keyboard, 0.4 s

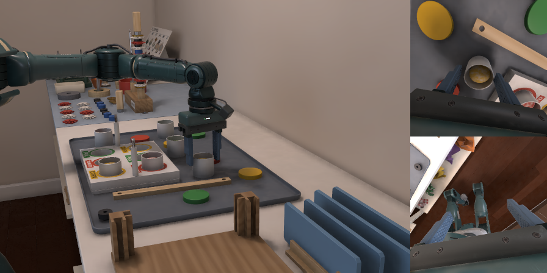R -419 152 698, 0 100 0, -27 0 -96, 110. L -13 398 1150, 0 100 0, -87 0 -50, 66. Base. Camera 448, -1 29 96, 100 2 0

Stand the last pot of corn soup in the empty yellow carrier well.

L> f2 x16
